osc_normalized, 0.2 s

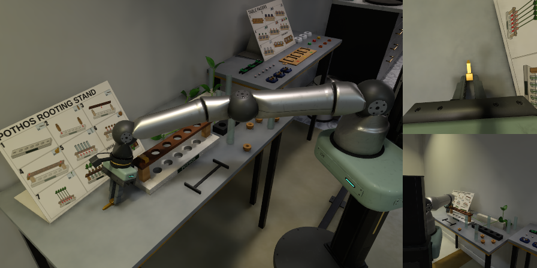R 822 -108 798, 29 18 -94, 53 -85 0, 15. Camera 762 638 1523, -24 -79 -57, -96 29 0

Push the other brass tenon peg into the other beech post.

[0.001, 0.001, 0.033, 0.000, 0.000, 0.000, 1.00]
